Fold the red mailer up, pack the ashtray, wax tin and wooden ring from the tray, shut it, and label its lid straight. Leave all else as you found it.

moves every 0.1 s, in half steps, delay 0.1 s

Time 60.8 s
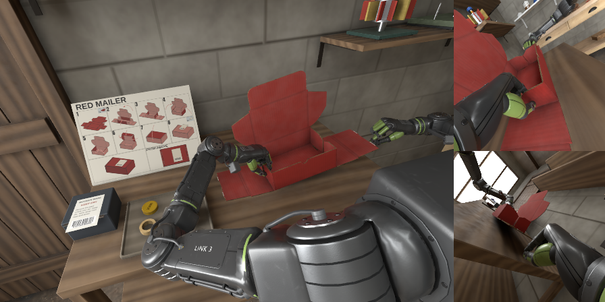C535 R625630421429570503430429502000t515541625i517552626m507543571r490540563l479539557e688603351 L522627392541591508418541459000t516460623i517447624m507455563r490456556l478458551e462608311

R498514499500500500500r500501498
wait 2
Rt500504498i501496498
Ri501496499
R495498503
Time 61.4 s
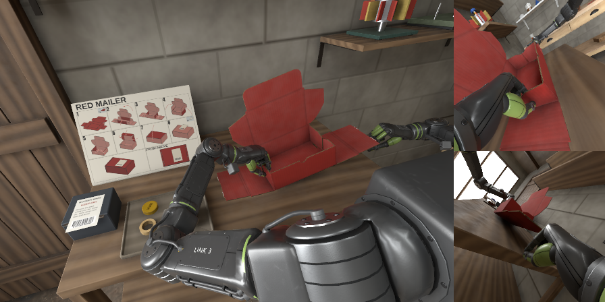C535 R625632421429570503430429502000t515541624i517552625m507543569r490541561l479540555e687605351 L522627392542590509419541459000t516460623i517447624m507455563r490456556l478458551e462608310

hold
R495500503
hold
hold
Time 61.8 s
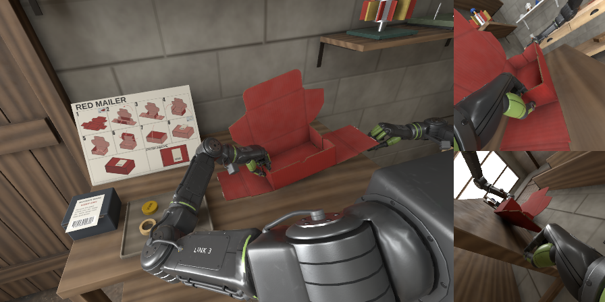C535 R625632421429570503430429502000t515540624i517552626m507543569r490541561l479540555e687605352 L522627392542590509419541459000t516460623i517447624m507455563r490456556l478458551e462608310

hold
R474498495499500498500e497510495
R451496491499500496500e493516494
R445496489
R457494492
